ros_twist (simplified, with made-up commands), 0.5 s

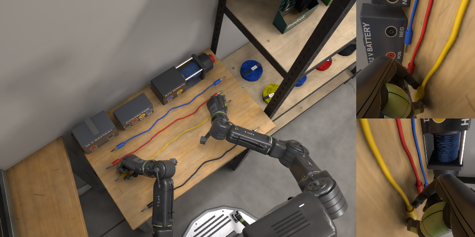R 532 -289 13, 1 -69 -73, 100 2 0, 9, tips 14 30 124, 15 65 126, 6 43 74, -10 40 66, -22 39 59. L 527 209 12, 1 69 -73, -100 0 -1, 9, tips 13 -30 124, 15 -65 125, 6 -44 74, -10 -40 66, -21 -39 60. Base. Camera 175 210 1408, 28 -21 -94, -58 -81 1

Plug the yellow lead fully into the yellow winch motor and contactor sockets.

right_twist: {linear: {x: 0.001, y: 0.000, z: 0.032}, angular: {x: 0.01, y: 0.00, z: 0.08}}
right_gripper: {position: 0.000}
right_thumb: {thumb_x: 0.001, thumb_y: 0.014, thumb_z: -0.003}
right_index: {index_x: 0.002, index_y: -0.017, index_z: -0.004}
right_middle: {middle_x: 0.000, middle_y: 0.000, middle_z: 0.000}
right_ring: {ring_x: 0.000, ring_y: 0.000, ring_z: 0.000}
right_little: {little_x: 0.000, little_y: 0.000, little_z: 0.000}
left_twist: {linear: {x: 0.000, y: -0.001, z: 0.032}, angular: {x: -0.01, y: 0.00, z: -0.08}}
left_gripper: {position: 0.000}
left_thumb: {thumb_x: 0.000, thumb_y: -0.010, thumb_z: 0.000}
left_index: {index_x: 0.001, index_y: 0.010, index_z: 0.001}
left_middle: {middle_x: 0.000, middle_y: 0.000, middle_z: 0.000}
left_ring: {ring_x: 0.000, ring_y: 0.000, ring_z: 0.000}
left_little: {little_x: 0.000, little_y: 0.000, little_z: 0.000}
cmd_vel: {linear: {x: 0.000, y: 0.000}, angular: {z: 0.000}}
